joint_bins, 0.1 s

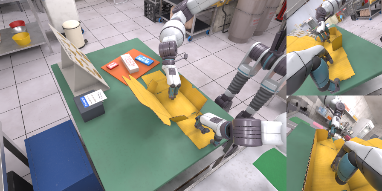R joints 38 46 -48 106 68 -42 -27, 604 -93 20, 16 19 -97, 45 86 24, 0, tips 30 54 100, 27 54 151, 8 54 93. L joints 62 49 -71 93 101 -55 -62, 613 160 17, 1 -8 -100, -3 100 -8, 41, tips 22 -16 145, 22 -98 145, 9 -55 93. Torso joints 552. Base. Camera 1068 398 731, -35 -60 -72, -86 52 -1

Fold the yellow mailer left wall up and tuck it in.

128 128 128 128 128 128 128 1 128 128 128 128 128 128 128 128 128 129 128 128 129 128 127 129 52 128 128 127 128 128 128 128 128 128 128 128 128 128
